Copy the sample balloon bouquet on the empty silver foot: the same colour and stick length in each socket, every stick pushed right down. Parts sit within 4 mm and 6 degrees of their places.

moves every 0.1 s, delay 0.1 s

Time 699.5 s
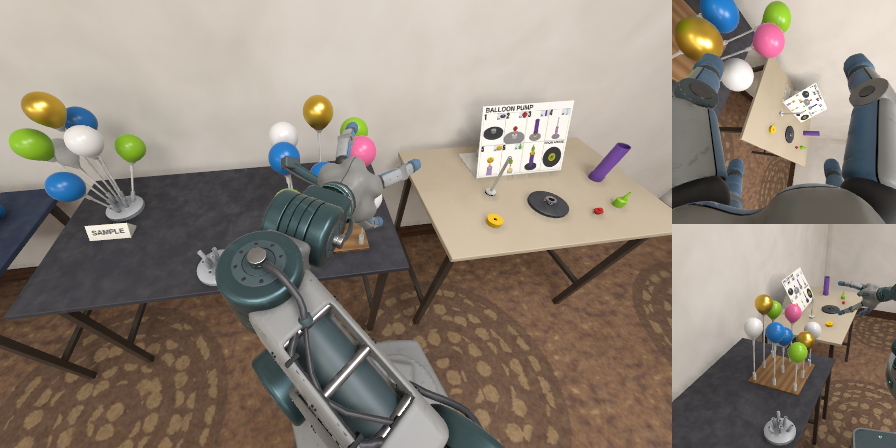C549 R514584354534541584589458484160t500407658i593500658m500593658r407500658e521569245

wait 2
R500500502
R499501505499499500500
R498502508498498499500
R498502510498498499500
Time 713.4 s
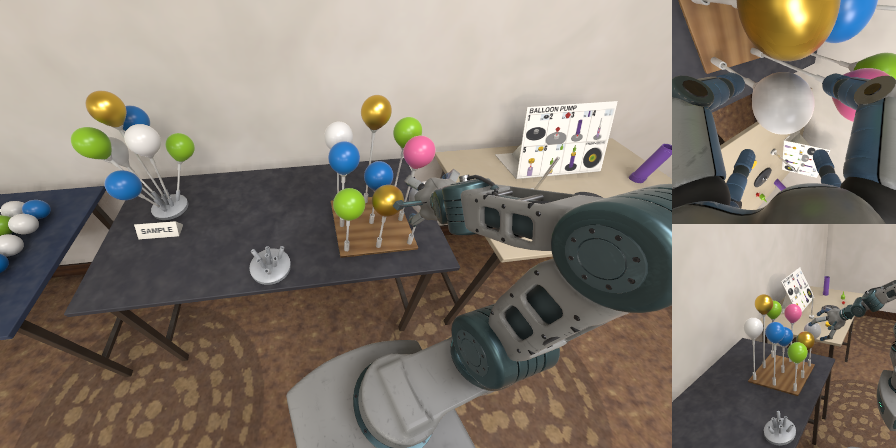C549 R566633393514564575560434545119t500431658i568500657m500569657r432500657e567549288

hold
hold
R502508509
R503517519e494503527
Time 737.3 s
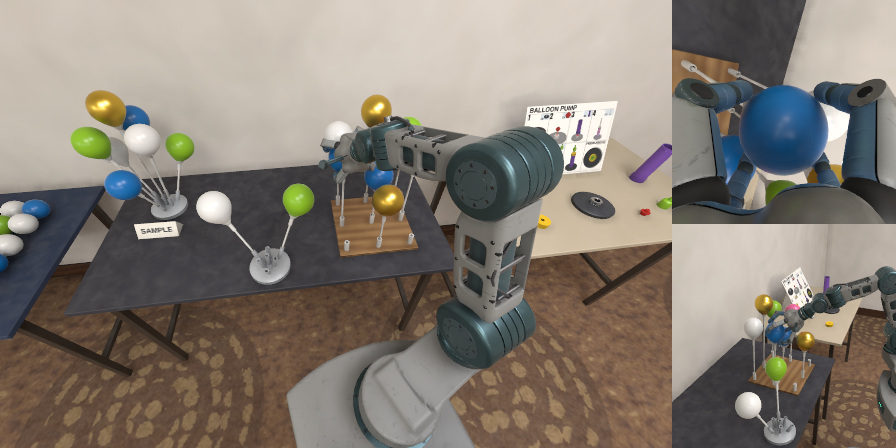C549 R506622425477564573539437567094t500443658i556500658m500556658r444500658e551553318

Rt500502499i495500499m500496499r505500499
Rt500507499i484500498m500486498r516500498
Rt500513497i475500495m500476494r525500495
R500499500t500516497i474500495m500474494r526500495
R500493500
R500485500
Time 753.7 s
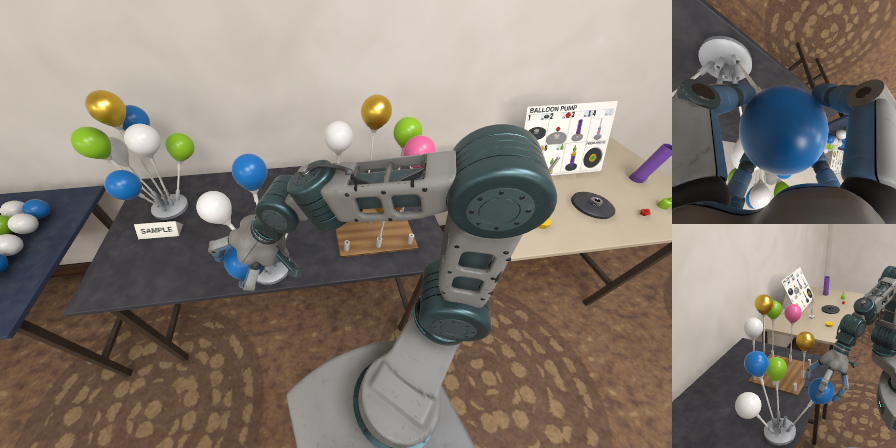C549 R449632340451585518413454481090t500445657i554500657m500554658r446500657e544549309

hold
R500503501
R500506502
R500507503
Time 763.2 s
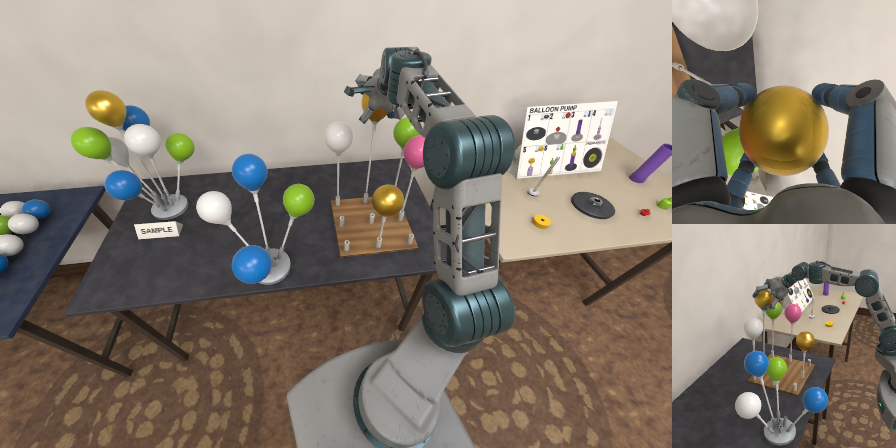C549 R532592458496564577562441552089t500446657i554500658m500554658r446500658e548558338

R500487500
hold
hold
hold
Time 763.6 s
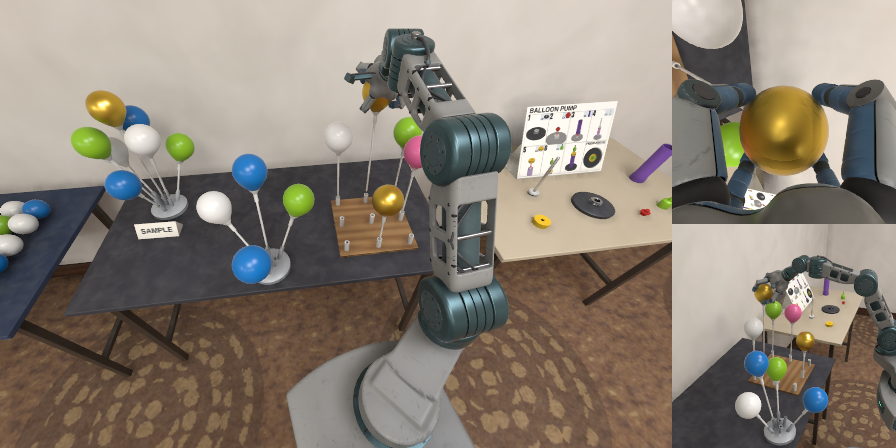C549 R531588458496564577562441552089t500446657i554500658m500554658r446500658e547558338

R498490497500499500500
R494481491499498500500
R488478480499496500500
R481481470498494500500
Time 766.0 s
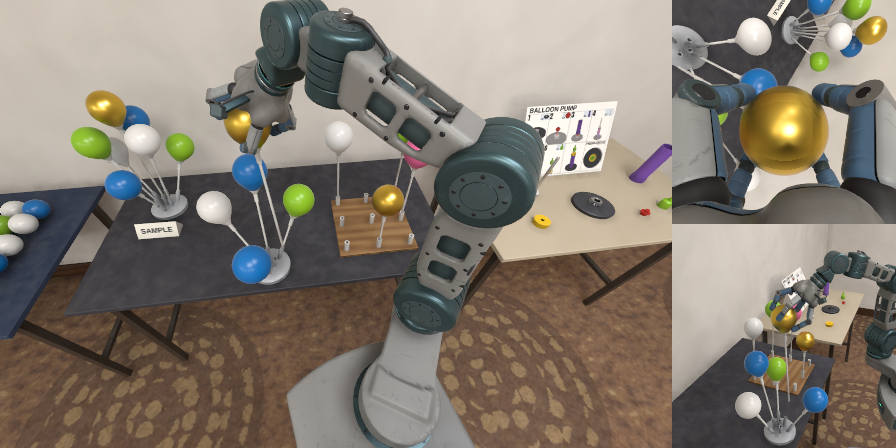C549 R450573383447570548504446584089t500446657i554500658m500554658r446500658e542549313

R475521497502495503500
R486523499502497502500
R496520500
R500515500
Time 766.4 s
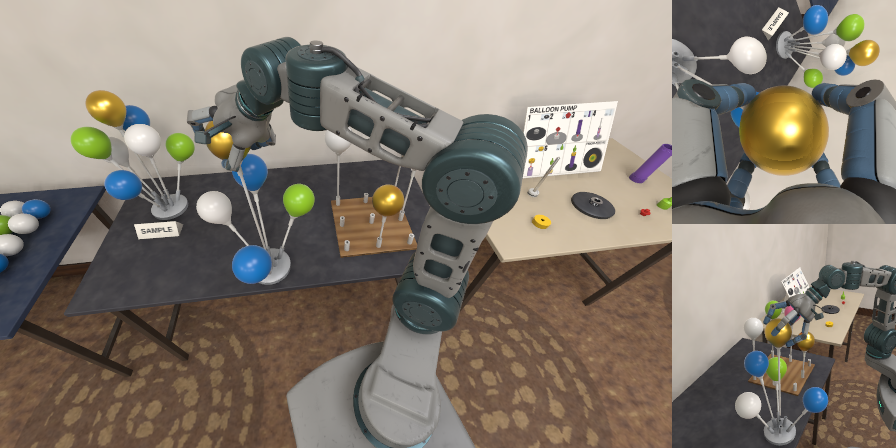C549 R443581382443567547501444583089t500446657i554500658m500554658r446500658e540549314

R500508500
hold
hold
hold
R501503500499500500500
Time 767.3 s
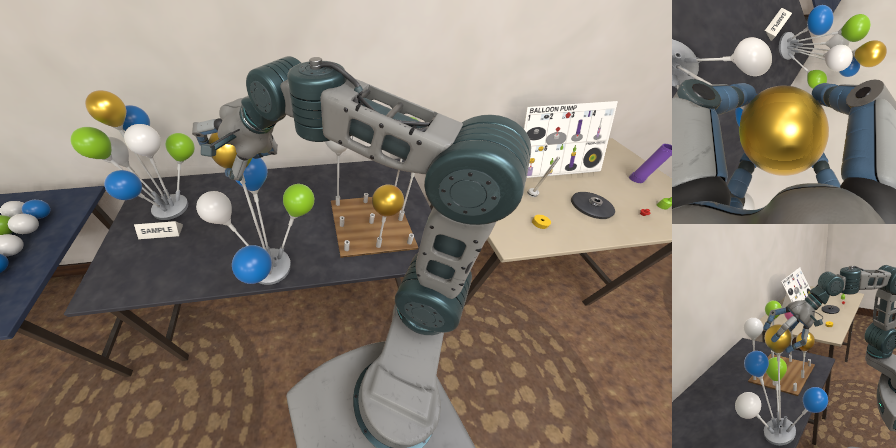C549 R443587382443568546501444583089t500446657i554500658m500554658r446500658e541549314

R500509500i475501494r525501494
R500513500i475501495r525501495
R500516500i475501495r525501495
R500517500i475501495r525501495
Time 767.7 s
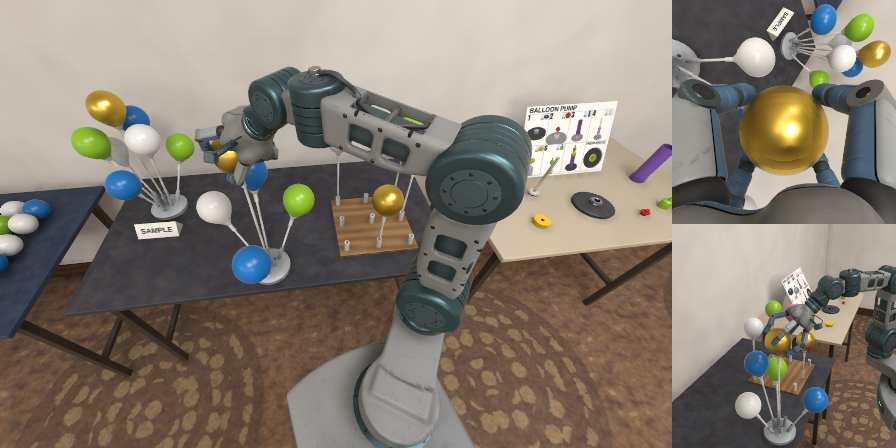C549 R443591383443568546501444583089t500446657i554500657m500554658r446500658e541549314

R500515499i475501495r525501495
R500512499i475501495r525501495
R500509500i475502495r525502495
R500505500i475502495r525502495
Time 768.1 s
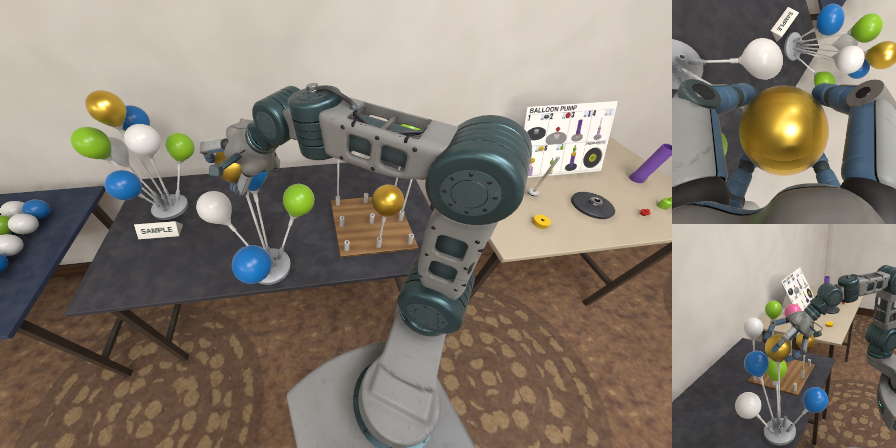C549 R443597382443567546501444583089t500446657i554500658m500554658r446500658e541549314

Ri475502495r525502495
R501501500i475502495r525502495
Ri475502495r525502495
Rt500511499i481501497m500481497r519501497
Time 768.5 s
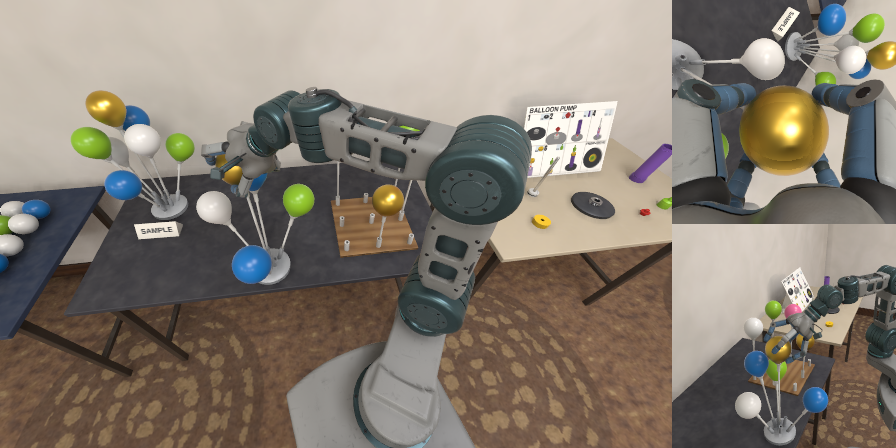C549 R443598382442567546501444583089t500446657i554500658m500554658r446500658e541549314

Rt500504499i493500499m500494499r507500499
R499500500t500499500i501500500m500501500r499500500
Rt500497500i503500500m500503500r497500500
Rt500495500i505500500m500505500r495500500
Rt500485500i515500500m500515500r485500500
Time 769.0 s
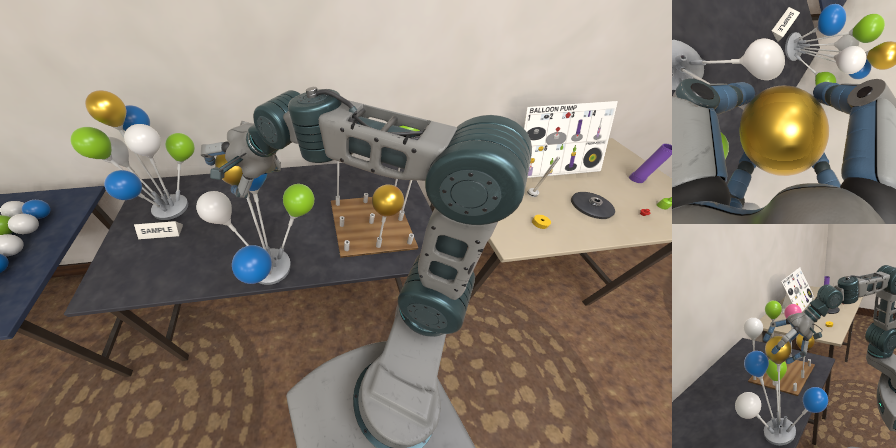C549 R443598382443567546501444583095t500443657i557500658m500557658r443500658e541549314

Rt500487500i513500500m500513500
R500499501t500492500i509500500m500509500r491500500
hold
hold
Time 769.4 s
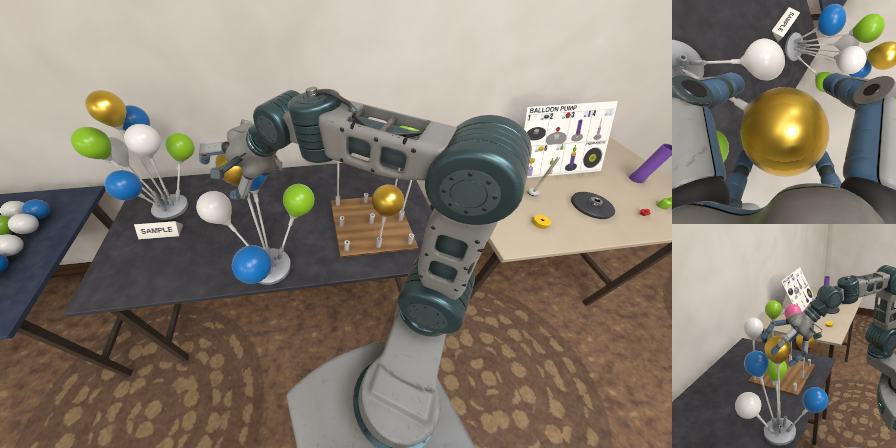C549 R443598382443567546501444583120t500431657i569500658m500569658r431500658e541549314

R506494496
R511486491
R518478486
R524473486
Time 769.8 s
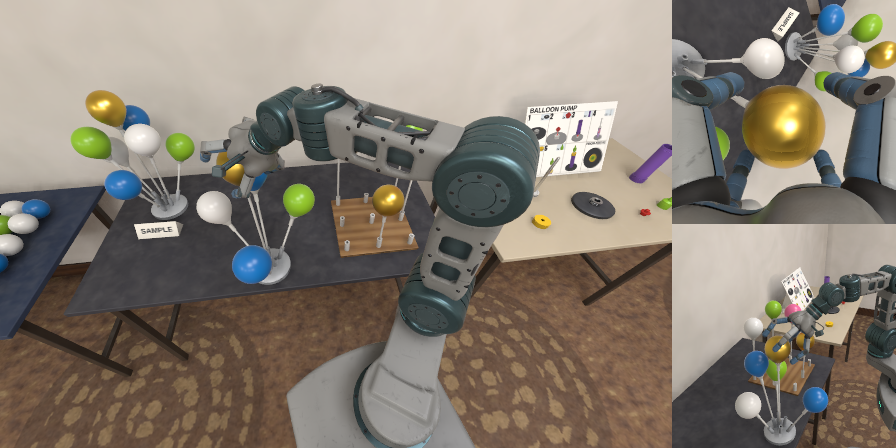C549 R446594380442567546501444583120t500431657i569500658m500570658r431500658e546549311

R534474495499503499500
R542479507499507498500
R546486519499509498500
R546491525499509498500
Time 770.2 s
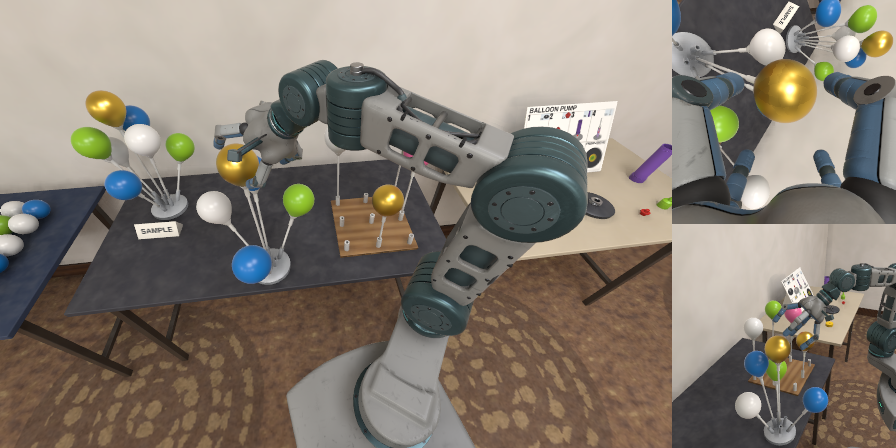C549 R461584380446568549506445583120t500431657i570500658m500570658r431500658e555549306

R546495528499510498500
R545498529499510498500
R545500530500510498500
R545501531501510499500
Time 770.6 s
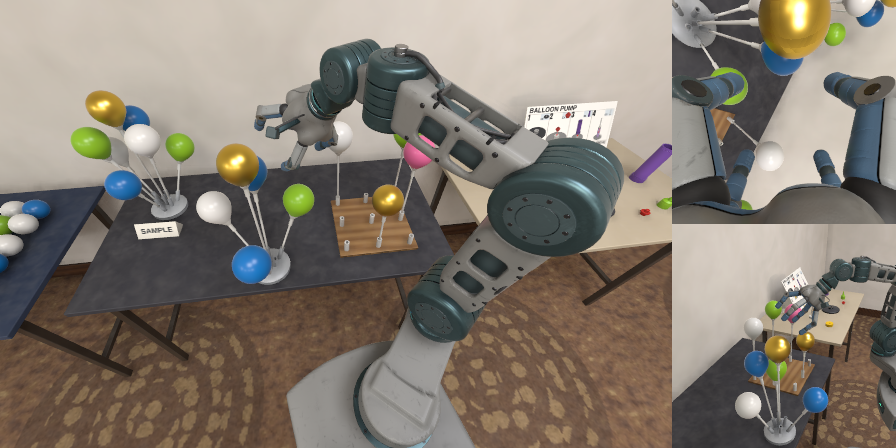C549 R480582392455570555516446582120t500431657i570500658m500570658r431500658e557549302

R544501531501510499500
R544502531501510499500
R543504531501509499500
R543504531501509499500
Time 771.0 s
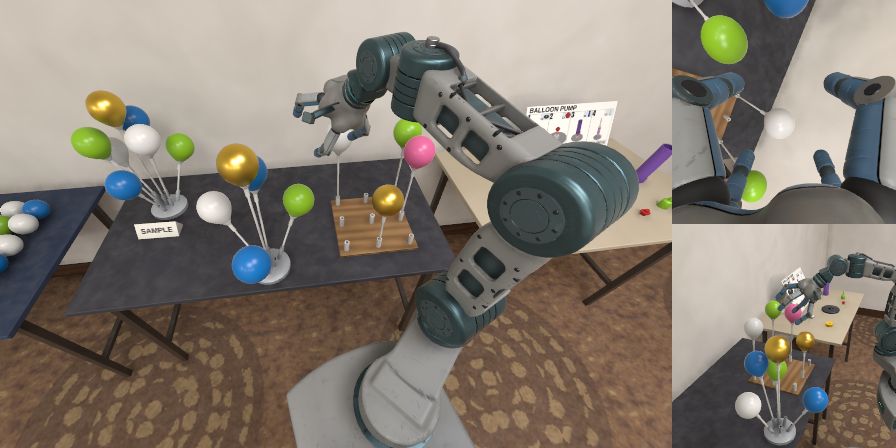C549 R499583405464570562527444579120t500431657i570500658m500570658r431500658e557549303

R544505531501509499500
R543506531502509499500e503501512
R543506531502509499500e504502514
R543506531501509498500
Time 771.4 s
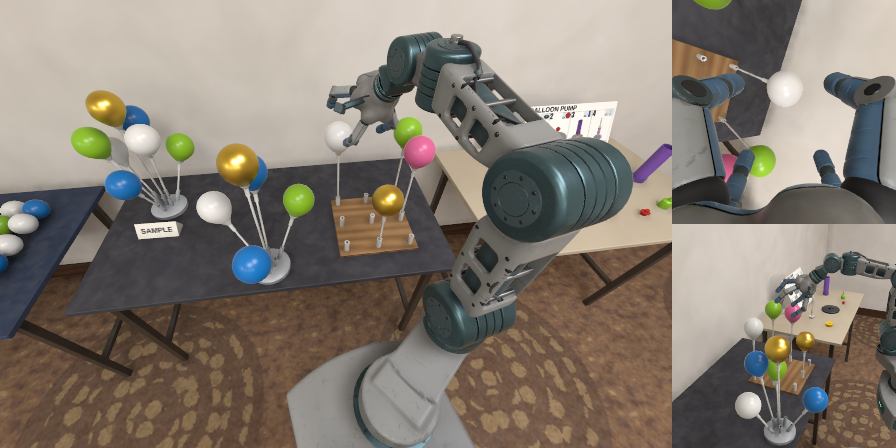C549 R518585418474570567535443574120t500431657i570500658m500570658r431500658e558549308

R543507531500509498500
R542509532500509498500
R543511531499509498500
R541512531498508498500
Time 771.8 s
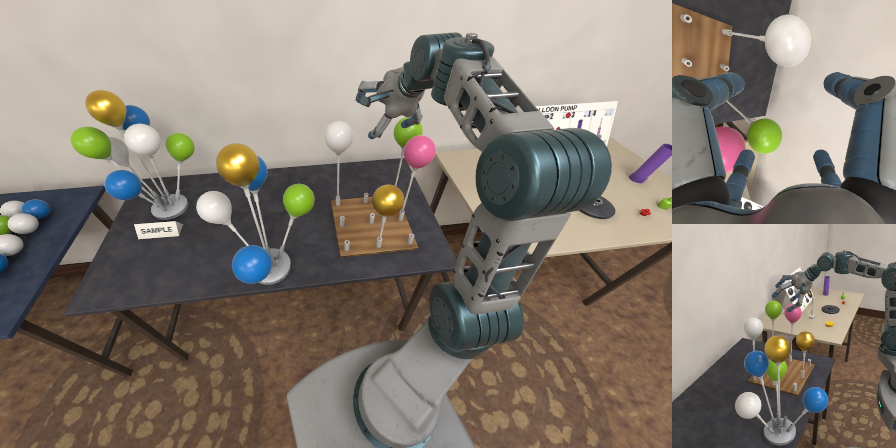C549 R537589432484571569543442569120t500431657i570500658m500570658r431500658e558551318

R539516531496509498500
R538519531494510498500
R533523528492510499500
R525526524492509500500
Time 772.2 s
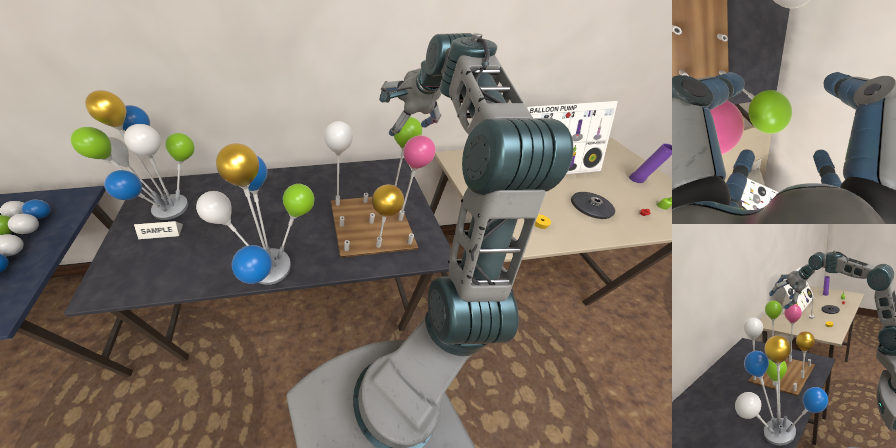C549 R553596445495576564550446568120t500431657i570500658m500570658r431500658e558556333

R516525519494507500500
R509522516496505500500
R505517512498503500500
R502512508
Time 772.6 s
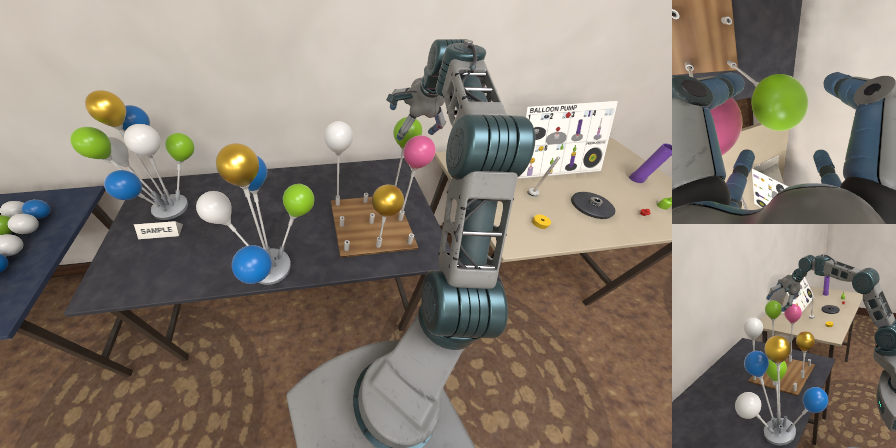C549 R560606453500582558557453567120t500431657i570500658m500570658r431500658e557561344

R501506504
hold
hold
hold
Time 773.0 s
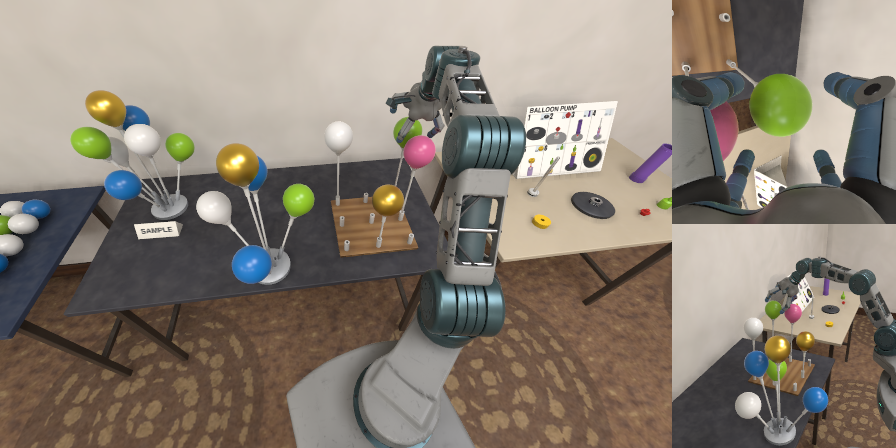C549 R560609454500582558557453567120t500431657i570500658m500570658r431500658e557562345

R501512506
R501523512
R501529516e503514515
R501525516t500507500i495500500m500495500r505500500
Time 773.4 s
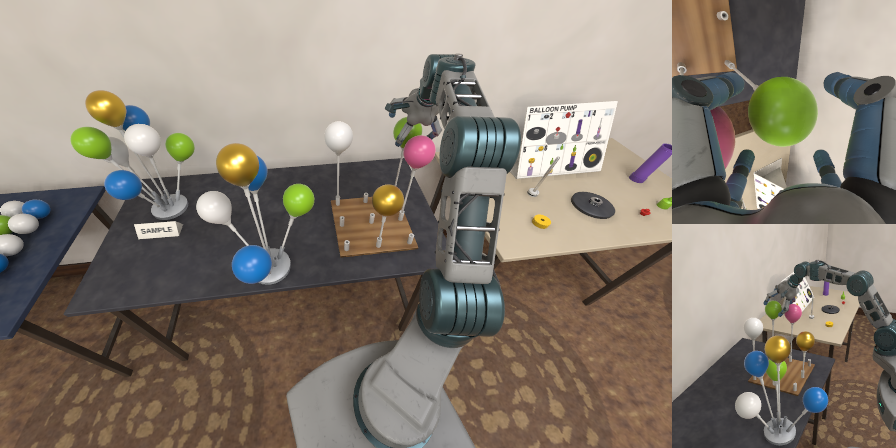C549 R561617458500582557557453567120t500431657i570500658m500570658r431500658e558565349

R501519512t500502500i498500500m500498500r502500500
R500513509t500507500i490500500m500490500r511500500
R500507505t500506500i496500500m500496500r505500500
Ri496500500m500496500r504500500
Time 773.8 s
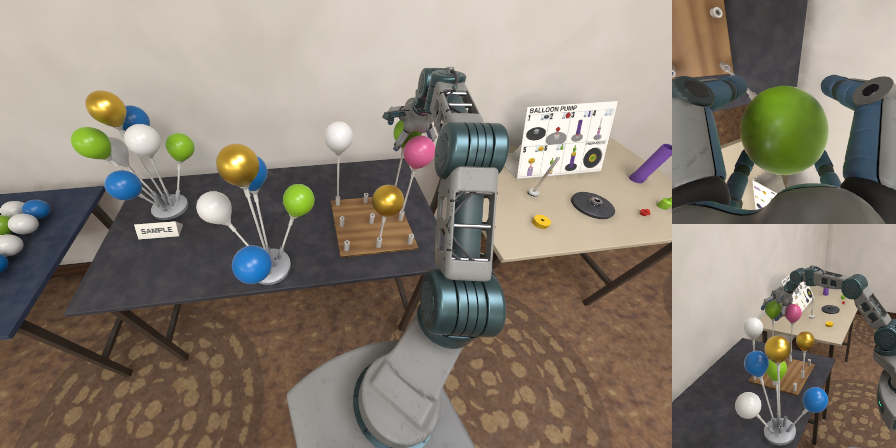C549 R561623462500582558557453567106t500438657i563500658m500563658r438500658e558569353

Rt500504500i496500500m500496500r503500500
Rt500505500i491500500m500491500r509500500
Rt500506500i495500500m500495500r505500500
Rt500512501i488500500m500488500r512500500
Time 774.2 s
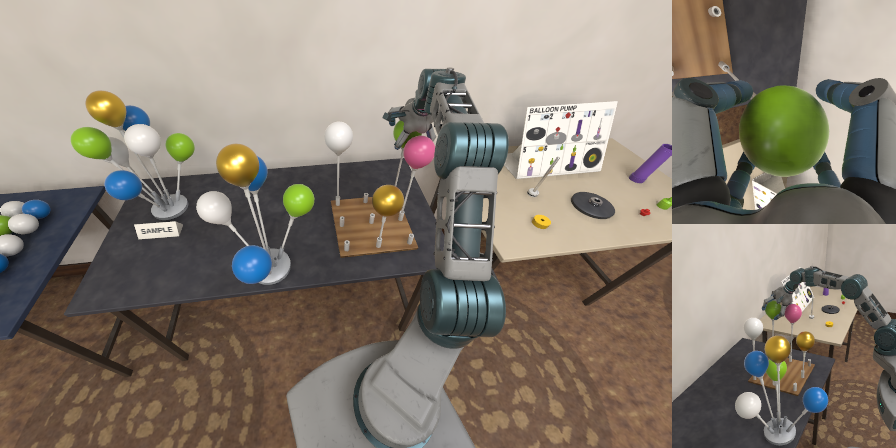C549 R561623463500582558557453567094t500444657i557500658m500557658r444500658e558569353

Rt500508501i488500500m500488500r512500500
Rt500501500i497500500m500497500r503500500
Rt500507498i489500498m500488498r511500498
Rt500514496i479500495m500479495r521500495
R499499500t500517496i475500494m500474494r525500494
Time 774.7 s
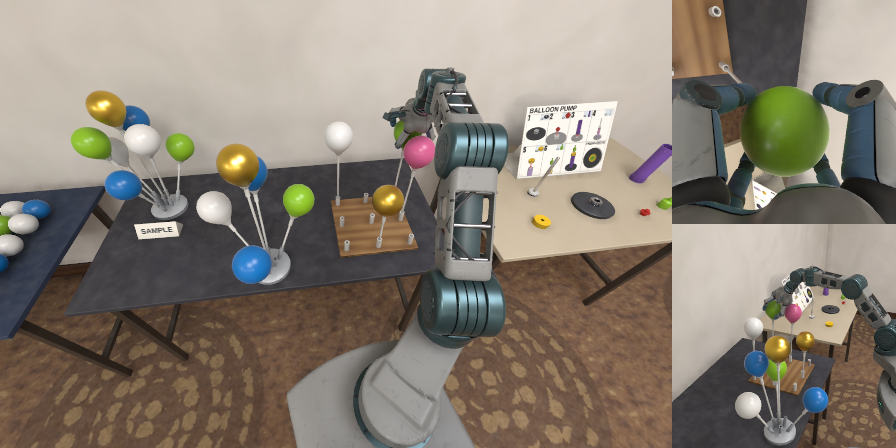C549 R561623463500582558557453567090t500446657i555500658m500555658r446500658e558569353

R499493500
R500485500
R500476500
R500472499
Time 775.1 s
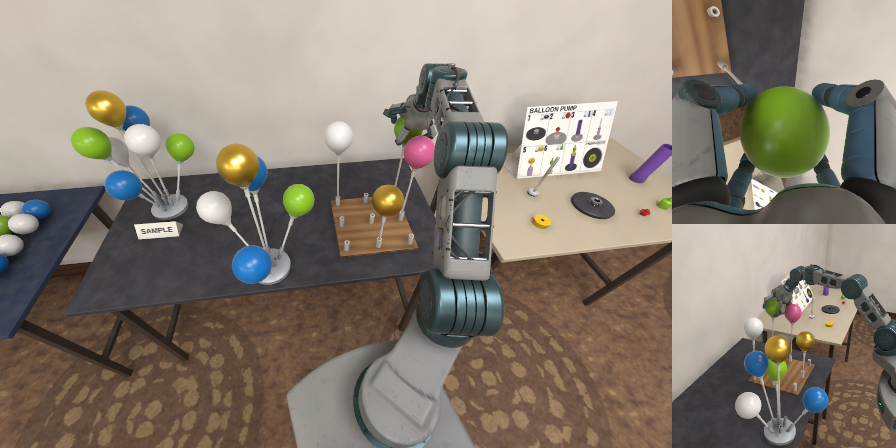C549 R561617463500582558557453567089t500447657i554500658m500555658r446500658e557568353

R500473500
R500477500
R500487500
R500495500
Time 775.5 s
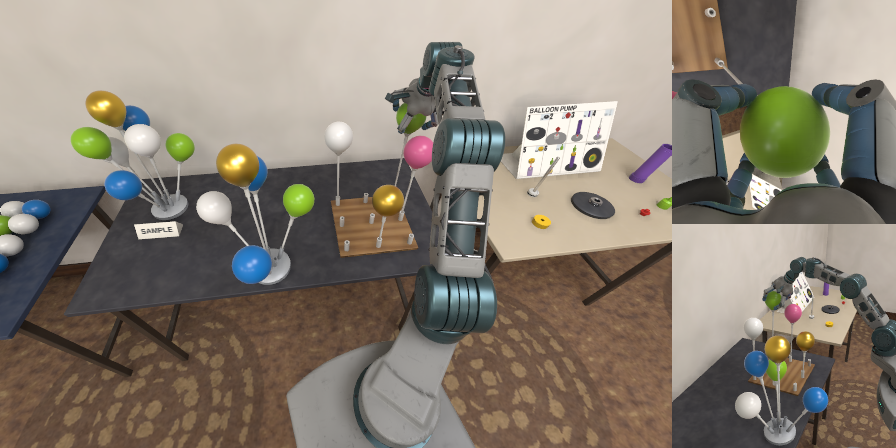C549 R561608462500582558557453567089t500447657i554500657m500555658r446500658e556568354

hold
hold
R496491495
R491482488501498500500
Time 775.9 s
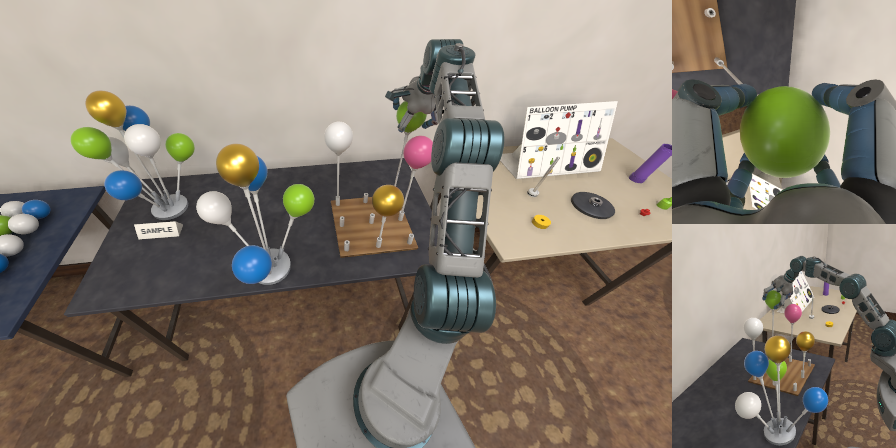C549 R560607462500582558557453567089t500447657i554500657m500555658r446500658e556567353

R483477478502496500500
R477477469503494500500
R471478463504493500500
R468480458503492500500
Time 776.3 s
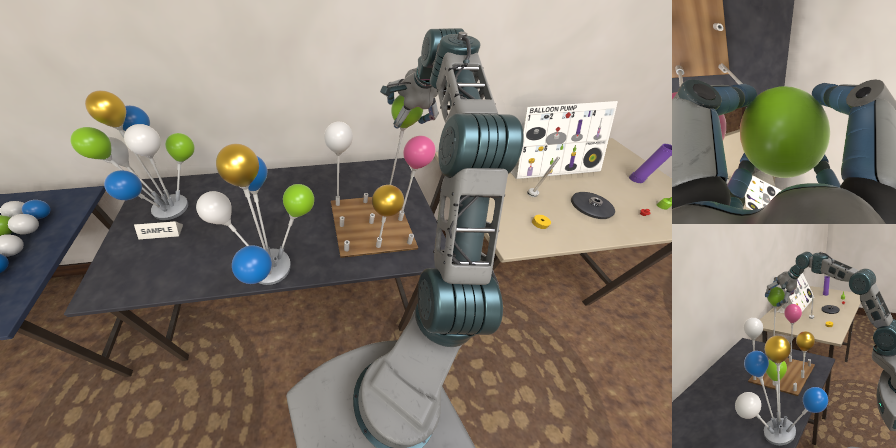C549 R553598452496579561553450568089t500447657i554500657m500555658r446500658e555561344

R467483457503492500500
R467485456503492500500
R467487455502491500500e504489457
R467488455502491500500e506493459
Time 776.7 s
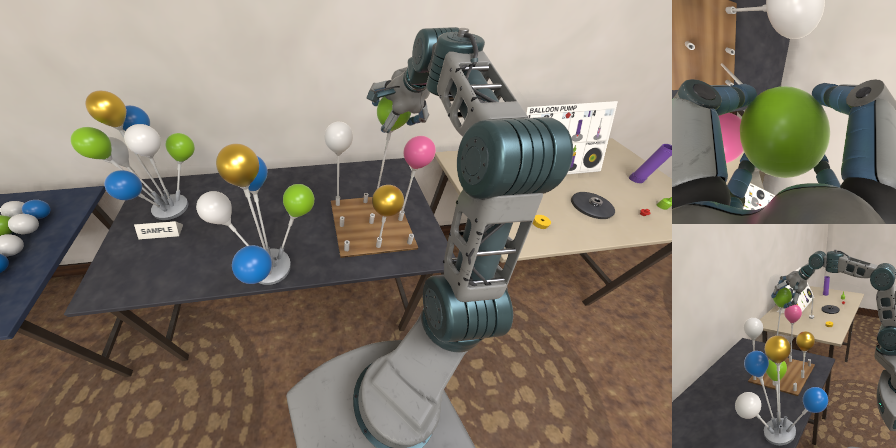C549 R539591434490576565545445571089t500447657i554500657m500555658r446500658e555552323

R467490456502491500500e506494461
R466492456501491500500
R465493455501490499500
R466495455501490499500
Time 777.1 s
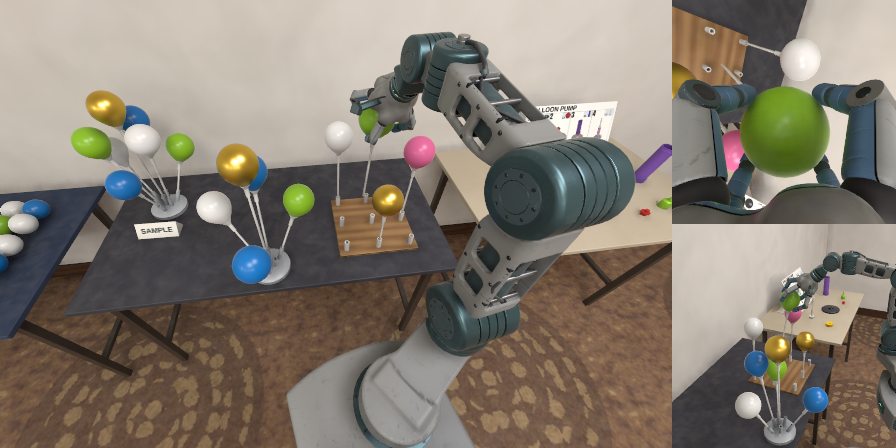C549 R523587413481573565533442574089t500447657i554500657m500555658r446500658e559549302

R465496455501490499500
R464497456500489499500
R464499456500488499500
R464500457501488499500
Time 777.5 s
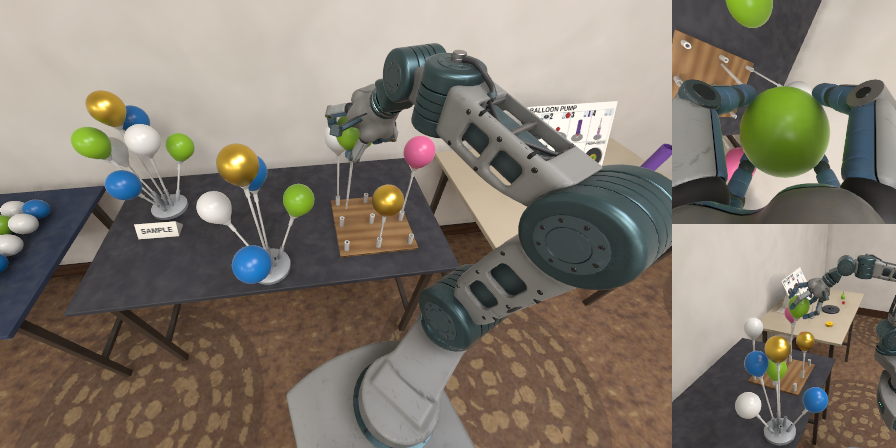C549 R508585394472572563521440577089t500447657i554500657m500555658r446500658e565550292

R462502457501488499500
R461504459501488498500e517505516
R460505460501488497500e513501527
R459506461501488497500
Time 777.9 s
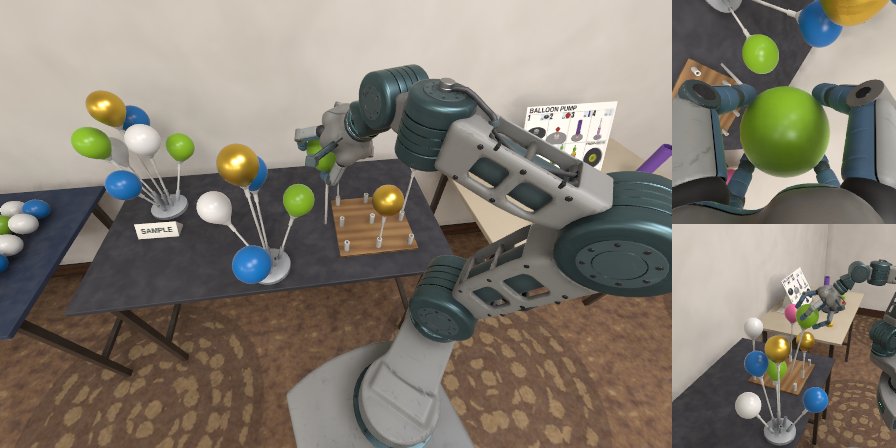C549 R492587376463571560505438578089t500447657i554500657m500555658r446500658e573553298

R457507464501489497500
R454508467502489496500
R451507469503489496500
R450507472503489495500
